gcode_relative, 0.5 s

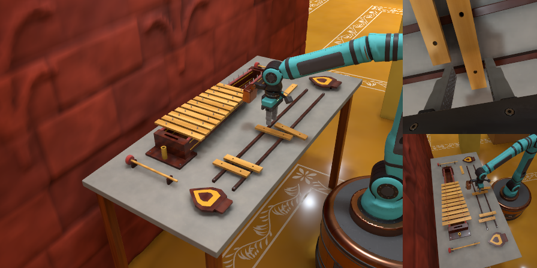R 545 -156 836, 1 0 -100, 50 87 0, 40. Base. Camera 643 1367 1800, 11 -82 -56, -99 -10 -5

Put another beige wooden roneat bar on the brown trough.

G91 G1 X-7.0 Y5.6 Z-3.3
